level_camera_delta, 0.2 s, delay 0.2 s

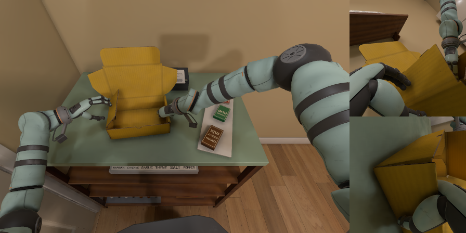R -31 520 450, -3 85 53, -100 2 -9, 4, tips 9 30 103, 17 47 103, 3 48 104. L -264 444 403, 63 69 36, -50 71 -50, 50, tips 13 -9 105, 17 -71 105, 3 -73 105. Base. Camera 536, 1 76 65, 100 -1 0

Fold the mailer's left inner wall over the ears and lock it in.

R501508501501499501496t505518493i500492497m500496499 L511503512502529512503t500503500i502498501m500501500 B500500500
